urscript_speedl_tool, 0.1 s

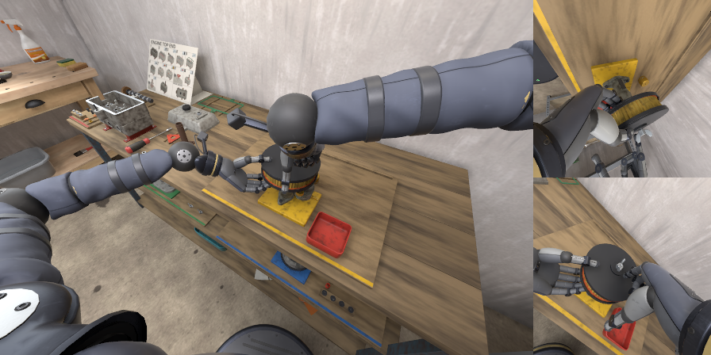R 63 332 338, 0 100 0, 38 0 92, 65, tips 15 -9 124, 16 100 125, 6 44 75, -10 40 67, -22 39 60. L 6 377 403, 98 -17 10, -17 -99 -2, 42, tips 15 -19 124, 21 -76 125, 4 -76 125, -13 -75 122, -28 -72 109. Base. Camera 539, 0 72 69, 100 0 0

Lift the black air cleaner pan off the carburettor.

speedl(in_tool([0.065, 0.075, -0.004, 0.00, 0.00, 0.00]), a=5) # right
rq_move(79) # right
set_thumb([0.000, 0.000, 0.000]) # right
set_index([0.000, 0.000, 0.000]) # right
set_middle([0.000, 0.000, 0.000]) # right
set_ring([0.000, 0.000, 0.000]) # right
set_little([0.000, 0.000, 0.000]) # right
speedl(in_tool([0.000, 0.000, 0.000, 0.00, 0.00, 0.00]), a=5) # left
rq_move(183) # left
set_thumb([0.000, 0.000, 0.000]) # left
set_index([0.000, 0.000, 0.000]) # left
set_middle([0.000, 0.000, 0.000]) # left
set_ring([0.000, 0.000, 0.000]) # left
set_little([0.000, 0.000, 0.000]) # left
set_base([0.000, 0.000, 0.00])
